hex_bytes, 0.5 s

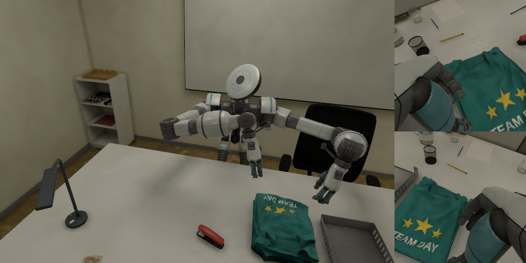R 326 746 971, 34 93 17, -19 25 -95, 67, tips 21 14 153, 30 102 155, 6 102 155. L 588 800 854, -18 92 34, 31 -27 91, 41, tips 21 -27 153, 30 -89 155, 6 -89 154. Base. Camera 1051, 1 49 87, 100 -1 0

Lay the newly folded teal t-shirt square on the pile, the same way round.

8008008008008008006DF8008008008008008008008008007F279C7A87D08267D7A63800800800800800800800800800800800800
